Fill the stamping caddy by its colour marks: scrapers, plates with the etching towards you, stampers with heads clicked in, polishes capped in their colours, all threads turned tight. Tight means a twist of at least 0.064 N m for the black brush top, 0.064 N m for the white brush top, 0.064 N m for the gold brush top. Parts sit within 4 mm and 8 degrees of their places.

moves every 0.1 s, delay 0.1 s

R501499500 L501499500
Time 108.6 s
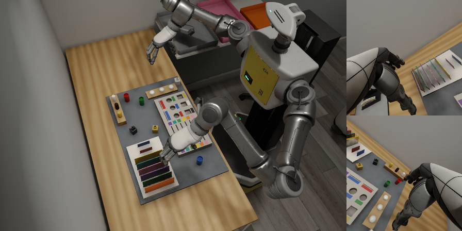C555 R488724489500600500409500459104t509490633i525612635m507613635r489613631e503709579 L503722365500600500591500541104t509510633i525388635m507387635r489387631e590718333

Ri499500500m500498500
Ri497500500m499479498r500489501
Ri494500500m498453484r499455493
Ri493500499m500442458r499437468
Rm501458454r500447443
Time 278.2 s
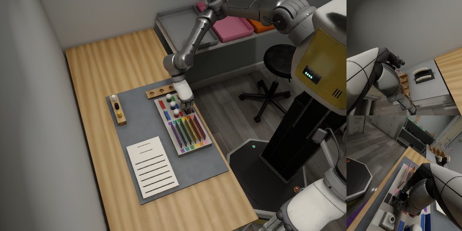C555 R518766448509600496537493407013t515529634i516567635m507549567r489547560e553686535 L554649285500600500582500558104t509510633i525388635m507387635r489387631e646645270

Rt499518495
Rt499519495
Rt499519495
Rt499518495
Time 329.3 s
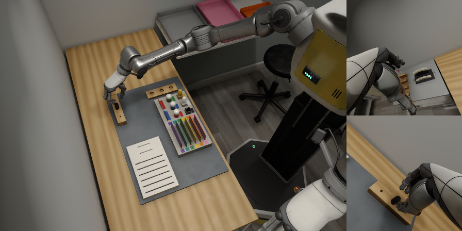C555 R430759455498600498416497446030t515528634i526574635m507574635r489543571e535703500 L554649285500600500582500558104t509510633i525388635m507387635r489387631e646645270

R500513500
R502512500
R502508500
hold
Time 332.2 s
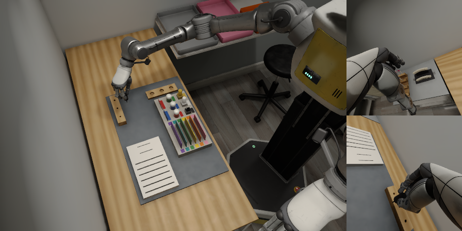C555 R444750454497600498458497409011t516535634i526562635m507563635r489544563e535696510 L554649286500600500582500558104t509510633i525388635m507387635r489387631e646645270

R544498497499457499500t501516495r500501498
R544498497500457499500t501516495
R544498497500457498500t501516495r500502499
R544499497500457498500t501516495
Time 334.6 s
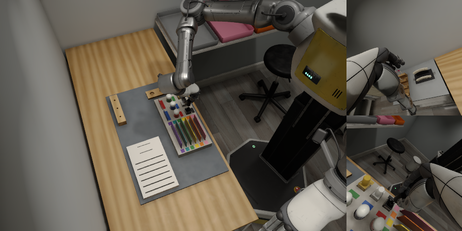C555 R518754448503600501587496549011t516535634i525562635m507562635r489547560e523674507 L554649285500600500582500558104t509510633i525388635m507387635r489387631e646645270

Rt500516495
Rt500516495
R501500501t500516495
R501501501t500516495i499493498
R501502501t500516495
R501503500t500516495
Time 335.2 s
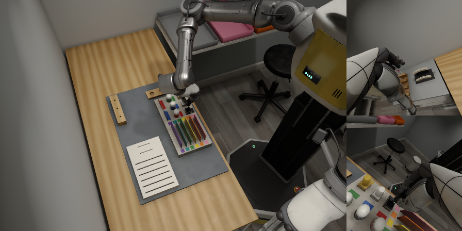C555 R518755448503600501587496549011t516535634i526562635m507562635r489547560e523674507 L554649285500600500582500558104t509510633i525388635m507387635r489387631e646645270

R501504500t499513496i498494498m499493497
R501505500t499511497i499495498m500494498
R501504500t499511497
R501503500t499511497
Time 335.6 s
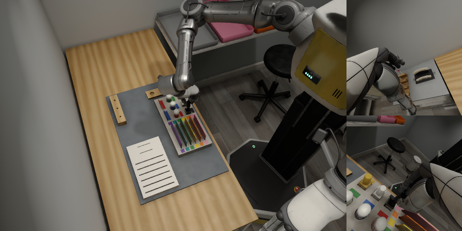C555 R518757448503600501587496548011t516535634i526562635m507563635r489547560e523675507 L554649285500600500582500558104t509510633i525388635m507387635r489387631e646645270

Rt499511497
Rt499511497m499494497
Rt499511497
Rt499511497
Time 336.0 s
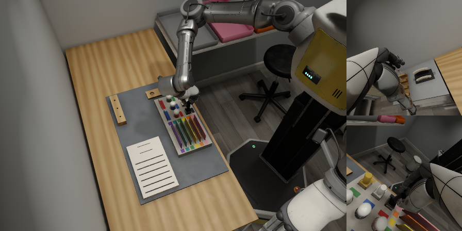C555 R518758448503600501587496549011t516534634i526562635m507563635r489547560e523676507 L554649285500600500582500558104t509510633i525388635m507387635r489387631e646645270

Rt499511497
R501502500t499511497
R501505500t499511497
R502509501t499511497
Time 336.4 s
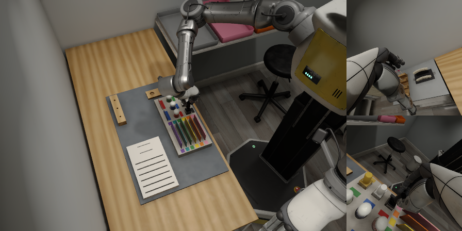C555 R518758448503600501587496549011t516534634i526562635m507562635r489547560e523676507 L554649285500600500582500558104t509510633i525388635m507387635r489387631e646645270

R502511501t499511497
R502511500t499511497
R501508500t499511497
R501504500t499511497
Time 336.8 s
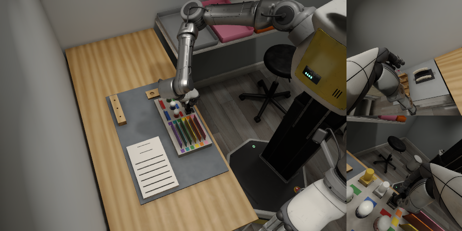C555 R518763448504600501587496549011t516534634i526562635m507562635r489547560e524679506 L554649285500600500582500558104t509510633i525388635m507387635r489387631e646645270

R501502500500502500500t499511497
R501501500500514500500t499511497
R501500500500528500500t499512496
R501500501500542500500t499514496i498494498m500494497
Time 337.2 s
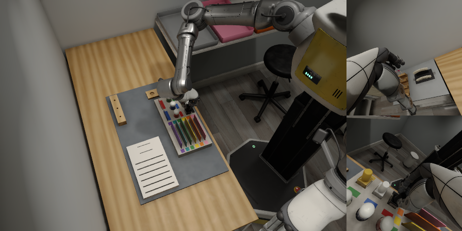C555 R518764448504600501593496536011t516534634i526562635m507562635r489547560e524679506 L554649285500600500582500558104t509510633i525388635m507387635r489387631e646645270

R501501501500551500500t499516495m500493497
R501500501499555500500t499516495i498493498m500492497
R501500501499557500500t499516495e521483536
R501500501499557500500t499516495
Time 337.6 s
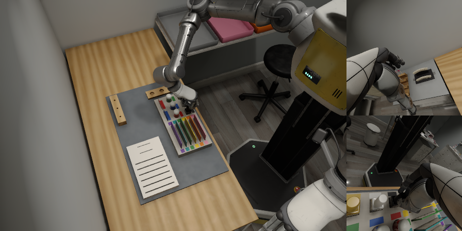C555 R518764448503600499593497465011t516535634i526562635m507563635r489547560e531676518 L554649286500600500582500558104t509510633i525388635m507387635r489387631e646645270

R500500501499556501500t499516495i499493497
R500501501500554501500t499516495e520474528
R500501502500552501500t499516495
R500501502499545501500t499516495
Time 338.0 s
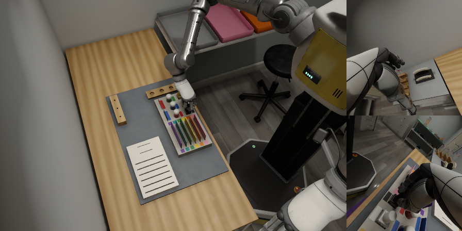C555 R517764448501600498539498408011t516535634i526562635m507562635r489547560e540665531 L554649285500600500582500558104t509510633i525388635m507387635r489387631e646645270

R502501500498535500500t499516495e519499517
R504501499498530500500t499516495e533525522
R504501499498531500500t499516495e550550525
R504501499499539501500t499516495e573578522
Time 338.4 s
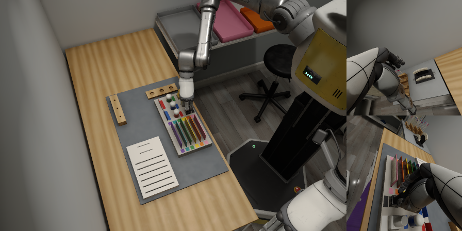C555 R518764448500600497489497401011t516535634i526562635m507562635r489547560e549664539 L554649285500600500582500558104t509510633i525388635m507387635r489387631e646645270

R502501500500548501500t499516495e591600507
R501500502500555502500t499516495
R501501502501557502500t499516495
R501501501501557501500t499516495
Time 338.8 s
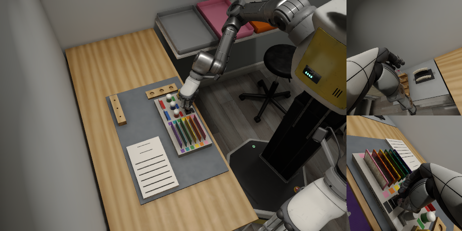C555 R518764448498600497428497431011t516535634i526562635m507562635r489547560e582700541 L554649286500600500582500558104t509510633i525388635m507387635r489387631e646645270

R501501500501557501500t499516495e550574426
R501501500501557501500t499516495
R502500500501556500500t499516495
R502500500501549500500t499516495e508535423
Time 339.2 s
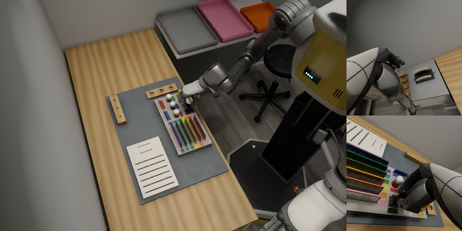C555 R518764449497600500400497506011t516535634i526562635m507562635r489547560e605732513 L554649285500600500582500558104t509510633i525388635m507387635r489387631e646645270

R502501499501539500500t499516495m499492496
R501500499501523500500t499516495
R501500500501509500500t499516495
Rt499516495
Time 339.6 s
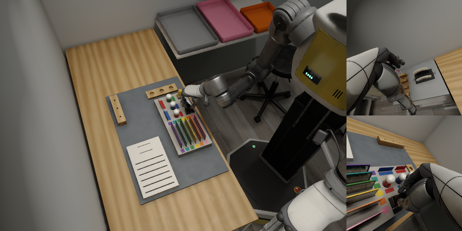C555 R518764448497600501414497551011t516535634i526562635m507562635r489547560e607742488 L554649285500600500582500558104t509510633i525388635m507387635r489387631e646645270

Rt499511497i499496499m500495498
Rt499509497i499497499m500496498
Rt500503499i500499499m500498499
R501499501t500499500i500499500m500499500
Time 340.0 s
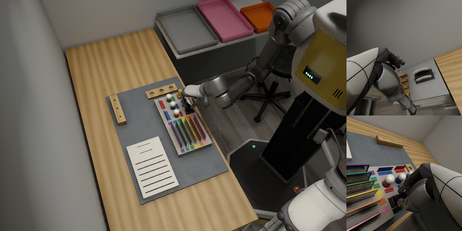C555 R518764448497600502414496551012t516535634i526562635m507563635r489547560e607742487 L555649285500600500582500558104t509510633i525388635m507387635r489387631e646645270

Ri500500499m499500500
Ri500501500m500501500
Rt500499500
R500499500500499500500t500498500i500503501m500503500
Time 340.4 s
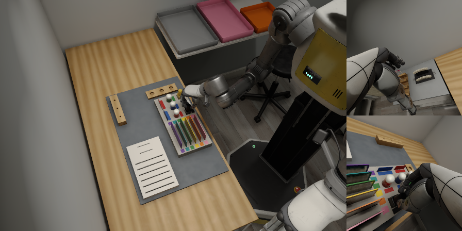C555 R518764448497600502414496551015t516533634i526563635m507564635r489547560e607742487 L554649285500600500582500558104t509510633i525388635m507387635r489387631e646645270

R500499500500488500500t499494500i500508500m500508500r500499503
R500500501500473500500t499496500m500508500r500498506e498487541
R501500503500459500500t500498500i499505500m500505500r500497507
R501499503499450500500t500501500r500498507e486463579
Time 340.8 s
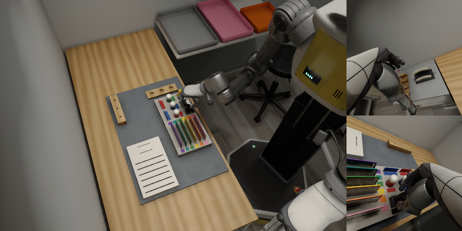C555 R518764448497600502404496527027t515528634i526571635m507572635r489545565e607740495 L554649285500600500582500558104t509510633i525388635m507387635r489387631e646645270

R501499502499445500500i499501500
R501499501499444500500r500500503
R500498501498444499500
R501498500498444499500r500500501
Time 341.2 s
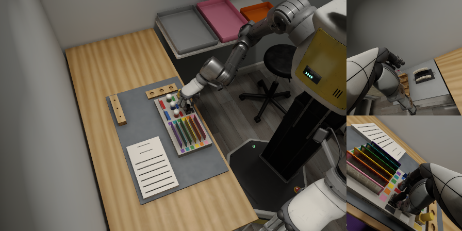C555 R518765448497600500414497450026t515529634i525572635m507572635r489544570e598721527 L554649286500600500582500558104t509510633i525388635m507387635r489387631e646645270

R501498499498445499500e415400538
R502498499498446499500
R500498502499455499500
R498497504499465500500
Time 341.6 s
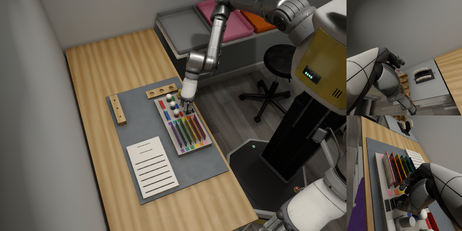C555 R518765447498600498476497403026t515529634i525572635m507572635r489543571e565682544 L554649286500600500582500558104t509510633i525388635m507387635r489387631e646645270

R498497504499471500500e448447472
R499497505500471500500e468475478
R501497502501462499500e480506481
R503497499500453498500
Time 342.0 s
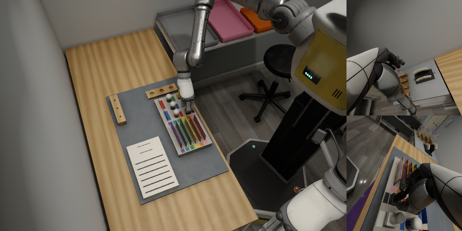C555 R517765449499600497521498402026t515529634i525572635m507572635r489543571e543659535 L554649285500600500582500558104t509510633i525388635m507387635r489387631e646645270

R502497497499448498500
R501498497500445499500
R501498498501444499500e474525462
R502498499501444500500
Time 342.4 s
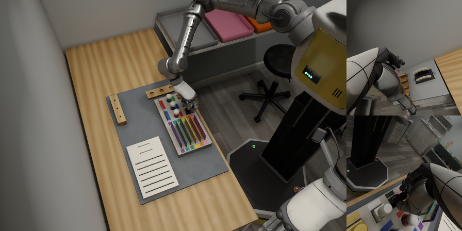C555 R518765449502600496583496444026t515529634i525572635m507572635r489543571e536670526 L554649286500600500582500558104t509510633i525388635m507387635r489387631e646645270

R501498499501444500500
R501498499502444500500
R501498499502450500500
R501498499501459500500
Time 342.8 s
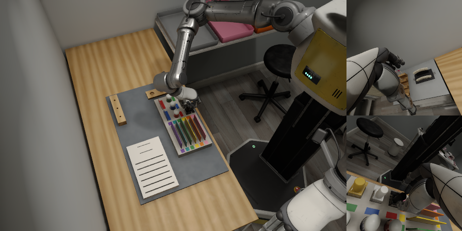C555 R518764448504600499598497520026t515529634i525572635m507572635r489543571e527677512 L554649285500600500582500558104t509510633i525388635m507387635r489387631e646645270

R501499500501475500500
R502499500501490501500
hold
hold
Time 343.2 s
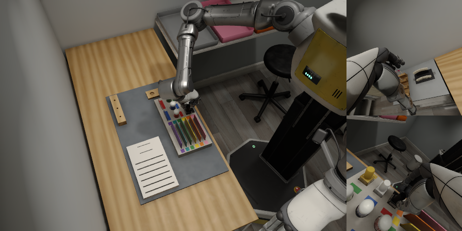C555 R518764448503600501587497549026t515529634i525572635m507572635r489543571e524679505 L554649285500600500582500558104t509510633i525388635m507387635r489387631e646645270

R500500501t500501500m500499500
R500501501t501504500i500497500m500496500
Rt501505500m500495500
Ri500497500m500495500
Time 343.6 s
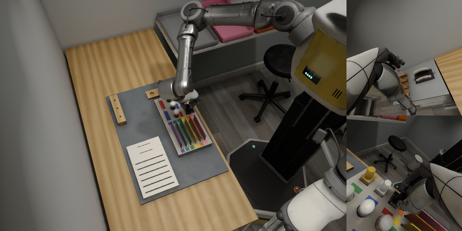C555 R518765449503600501587497549022t515532634i525571635m507570635r489543571e524680505 L554649285500600500582500558104t509510633i525388635m507387635r489387631e646645270

Rt501504500i500497500m500495500
Rt501504500i500497500m500495500
Rt500499500i500496500m500495500
R501499500500502500500m500501500
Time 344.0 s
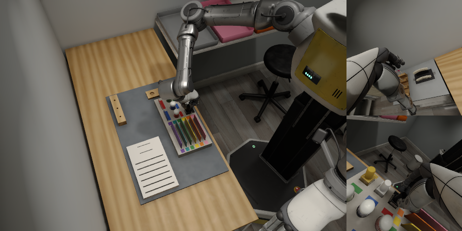C555 R518765449503600501587497549015t516535634i525567635m507565636r489543571e524680505 L554649285500600500582500558104t509510633i525388635m507387635r489387631e646645270

R501499500500514500500i500496501
R501499501500529500500i500496501
R501499501500542500500i500495500e509491521
R501500501499551500500t501506499i500497499m500497499
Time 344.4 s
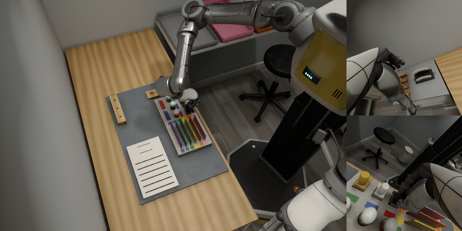C555 R518765449503600501597497522015t516533634i526563636m507566636r489543571e525679508 L554649285500600500582500558104t509510633i525388635m507387635r489387631e646645270

R501499501499556500500t501515496i499494497m500492497r500500498
R501499501499557500500t502523492i498491496m499488495r500500497
R501499501499556500500t502523492i498491496m499487495r500500497e521478534
R501499501499556500500t502522492i498491496m499487494r500500497
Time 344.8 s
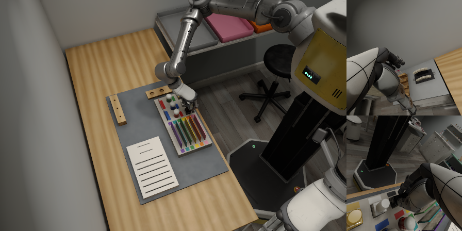C555 R518765449503600498584497445009t516537633i525559634m506565635r489544569e533673522 L554649286500600500582500558104t509510633i525388635m507387635r489387631e646645270

R501499501499553501500t501521493m500486494r500500497
R501500501500549501500t501521492r500500497
R501499501499543501500t501522492i499493497r500500497
R502499500498535501500t501521492r500501497
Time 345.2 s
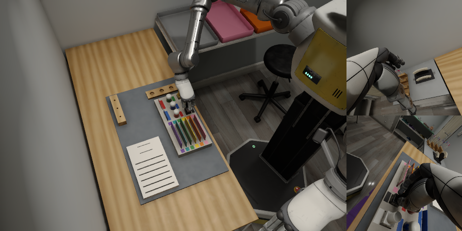C555 R517765449501600498524498403008t516537634i525558634m507565635r489544565e541662533 L554649285500600500582500558104t509510633i525388635m507387635r489387631e646645270

R503500498498529500500t501521492r500501497e529522520
R504500498499527500500t501521492
R504500499499534501500t501521492i498494498m499485493r500501498
R502499499500544502500t501521492e586594513
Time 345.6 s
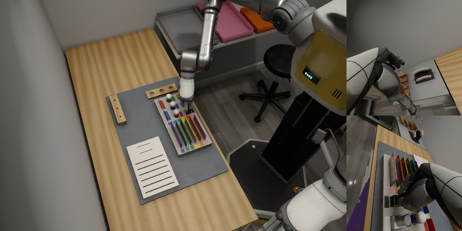C555 R518765448501600497480497402008t516537634i526558634m507566636r489545562e552667541 L554649285500600500582500558104t509510633i525388635m507387635r489387631e646645270

R501499502500553502500t501521492r500501499
R500499503500557502500t501521492r500501499
R500499501501554502500t501521492
R501499500501546501500t500521492e547566445
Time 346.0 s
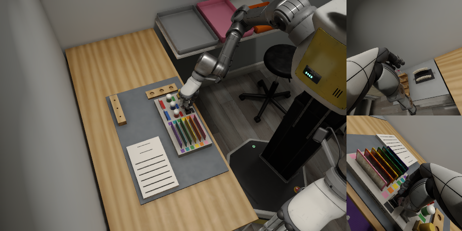C555 R518765449498600497418497442008t516538634i525558634m506566636r489546560e588707538 L555649286500600500582500558104t509510633i525388635m507387635r489387631e646645270

R501500499501539501500t500521492
R500500500501535501500t500521492
R501499500501533500500t500521492
R502499500501531500500t500521492
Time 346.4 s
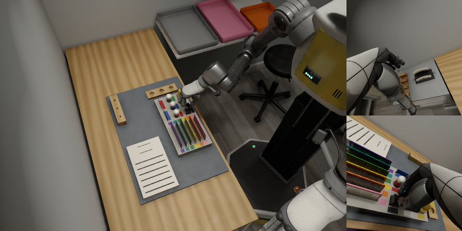C555 R518765449497600499400497495008t516538634i525558634m506566636r489546560e604729517 L554649285500600500582500558104t509510633i525388635m507387635r489387631e646645270

R501499500501528500500t500521492e504521455
R501499500501526500500t500521492m500484492
R501499500501524500500t500521492
R501500500501522500500t499521492
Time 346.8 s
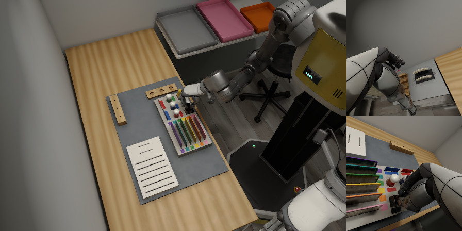C555 R518765449497600500406497534008t516538634i525558634m507566636r489546560e607739498 L554649285500600500582500558104t509510633i525388635m507387635r489387631e646645270

R501500500501516500500t499521492i499495498e495508475
R501499500501508500500t499521492
Rt499521492
Rt499521492
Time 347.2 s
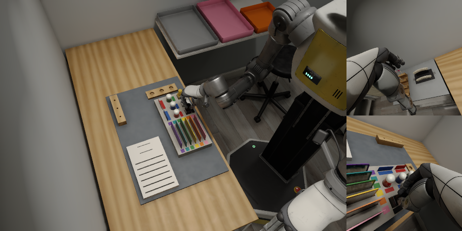C555 R518765448497600502414497551008t516537634i526558634m508566636r489546560e607742488 L554649285500600500582500558104t509510633i525388635m507387635r489387631e646645270

Rt499521492
Rt499521492
Rt499521492
R500499501t499521492
R500499502t499521492i498496499
Rt499521492
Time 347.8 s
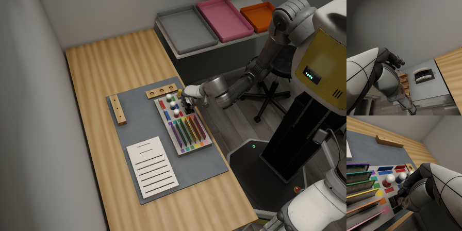C555 R518765448497600502414497551008t516537634i526558634m508566636r489546560e607742488 L554649285500600500582500558104t509510633i525388635m507387635r489387631e646645270

Rt499521492
Rt499521492m498483492
Rt499516494i499497498m498487494
Rt500506498i500499499m500496498
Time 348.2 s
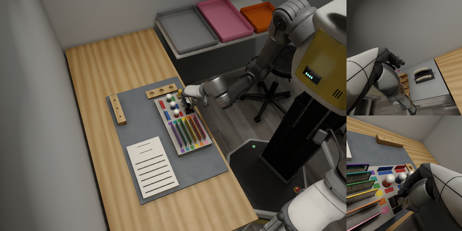C555 R518765449497600502414497551008t516537634i525558635m507566636r489546560e607742488 L554649285500600500582500558104t509510633i525388635m507387635r489387631e646645270

R500498501t500499500i500501500m501500500
Rm501501500
Rt500499500
Ri500502500m500501499
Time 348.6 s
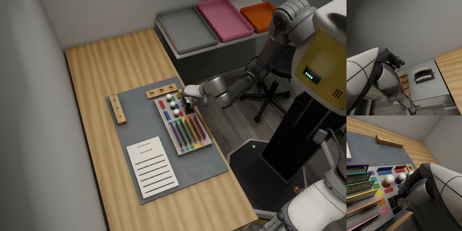C555 R518765449497600502414497551012t516535634i525559634m508568636r489546560e606742488 L554649285500600500582500558104t509510633i525388635m507387635r489387631e646645270

Rt500498499i500504500m500502499
R501496501t499493500i500511501m500506500r500499503
R501492501t498491500i500515501m500509500r500498506
R501486501t498489501i500515501m499510500r500497507
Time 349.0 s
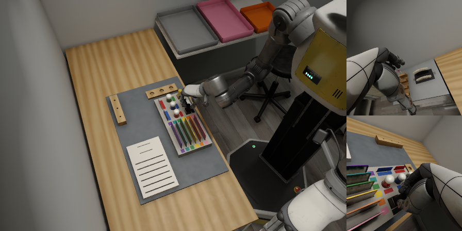C555 R518764449497600502414497551022t515531633i525567635m508572636r489545562e606742488 L554649285500600500582500558104t509510633i525388635m507387635r489387631e646645270

R500479502500499500500t499491500i500511500r500498507
R495469508500494500500t499495500r500500505
R487462516500488500500e475492520
R476463530500478500500r500500502e472483543
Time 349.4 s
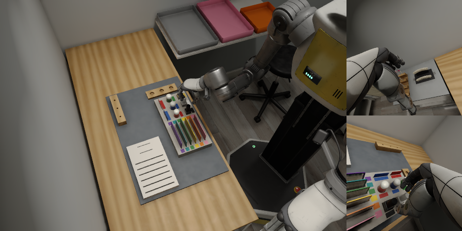C555 R516753451497600502411497546042t514521634i525580635m507580635r489543570e603742488 L554649285500600500582500558104t509510633i525388635m507387635r489387631e646645270

R468469542500470500500e476473562
R465481546500466500500
R466492544499467500500
R475500534499475501500
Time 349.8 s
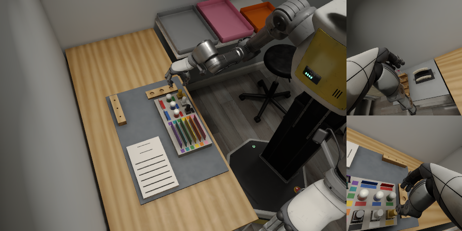C555 R503743467498600501400498504043t514521634i525580635m507580635r489543571e594732511 L554649286500600500582500558104t509510633i525388635m507387635r489387631e646645270

R485503521499485502500
R493503509499493501500
hold
R501500501
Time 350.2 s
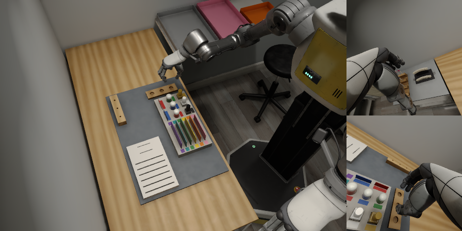C555 R497744475497600499401497484043t514521634i525580635m507580635r489543571e594722525 L554649285500600500582500558104t509510633i525388635m507387635r489387631e646645270

hold
hold
hold
hold
R502500499
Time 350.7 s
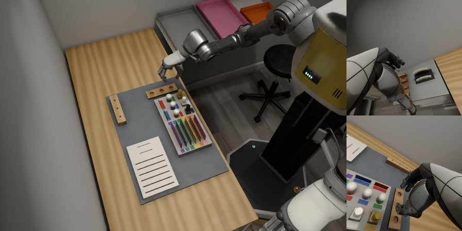C555 R497744475497600499401497484043t514521634i525580635m507580635r489543571e594722525 L554649285500600500582500558104t509510633i525388635m507387635r489387631e646645270

hold
hold
hold
hold
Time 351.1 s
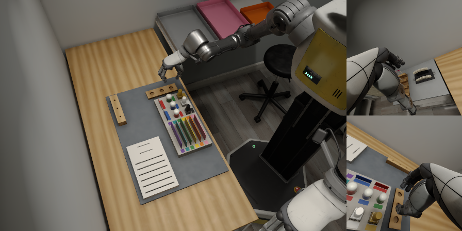C555 R497744475497600499401497484043t514521634i525580635m507580635r489543571e594722525 L554649285500600500582500558104t509510633i525388635m507387635r489387631e646645270

hold
hold
hold
hold
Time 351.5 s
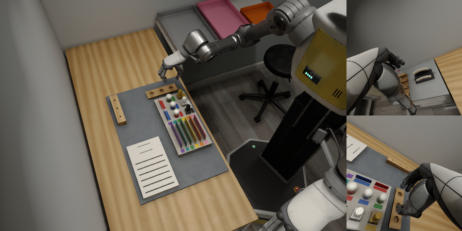C555 R497744475497600499401497484043t514521634i525580635m507580635r489543571e594722525 L554649285500600500582500558104t509510633i525388635m507387635r489387631e646645270

hold
hold
hold
hold
